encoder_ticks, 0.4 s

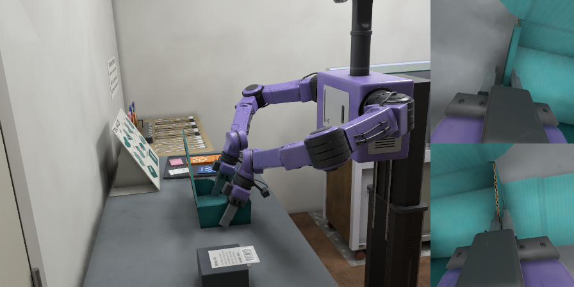R joints 81 42 76 108 -106 -79 103, 526 -128 20, 42 0 -91, -4 -100 -2, 7. L joints 86 35 70 107 -110 -82 108, 536 111 24, 51 8 -86, 0 -100 -9, 29. Torso joints 784. Base. Camera 703 1281 624, -13 -95 -28, -99 15 -6
2971,2521,2918,3280,843,1151,3221,7,3021,2443,2849,3264,802,1110,3279,29,784,0,0,2048

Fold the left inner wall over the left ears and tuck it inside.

2967,2512,2914,3270,840,1151,3223,0,3015,2393,2826,3229,805,1038,3346,29,783,0,0,2048
